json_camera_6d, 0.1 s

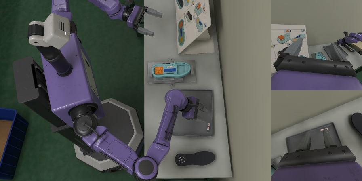R 318 117 1427, 72 39 57, -22 91 -34, 44. L 90 -308 1412, 91 37 -17, -40 88 -26, 94. Base. Camera 2267, -13 -38 -92
{"right": {"position": [0.318, 0.117, 1.427], "rotation": [0.653, -0.122, -0.748, -0.220, 0.914, -0.341], "gripper": 0.044}, "left": {"position": [0.090, -0.308, 1.412], "rotation": [-0.053, -0.302, -0.952, -0.401, 0.880, -0.256], "gripper": 0.094}, "base": [0.000, 0.000, 0.000]}

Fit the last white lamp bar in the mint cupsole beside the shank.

{"right": {"position": [0.337, 0.155, 1.427], "rotation": [0.648, -0.113, -0.753, -0.241, 0.908, -0.344], "gripper": 0.044}, "left": {"position": [0.090, -0.308, 1.412], "rotation": [-0.054, -0.300, -0.952, -0.400, 0.880, -0.255], "gripper": 0.094}, "base": [0.000, 0.000, 0.000]}
